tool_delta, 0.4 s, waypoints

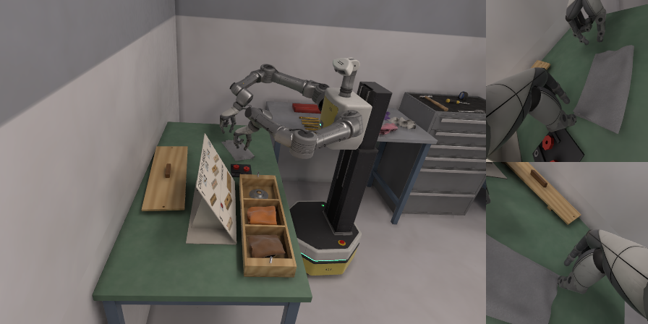R -43 780 1682, -1 100 0, -94 -1 -35, 14, tips 15 30 134, 16 72 135, 7 47 80, -11 43 71. L 47 783 1490, 0 100 0, 94 0 -35, 14, tips 15 -29 134, 16 -72 135, 7 -47 80, -11 -43 71. Base. Camera 866, 4 51 86, 100 -7 0

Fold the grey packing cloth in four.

R496500492500500500501t500500500i500500500m500500500r500500500 L499501493500500497501t500500500i500501500m500500500r500500500 B500500500
